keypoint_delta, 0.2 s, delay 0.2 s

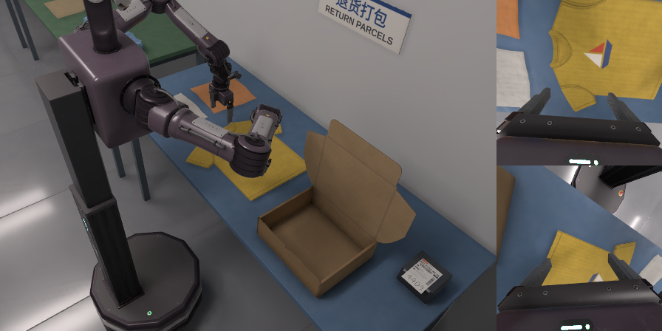R 38 1080 1102, -19 96 20, -91 -25 33, 110. L -75 1053 1387, 0 100 0, 60 0 -80, 110. Base. Camera 2042, 2 70 71, 100 -4 0

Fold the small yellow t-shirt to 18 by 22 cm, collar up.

R494511516525488540506524418 L500500500
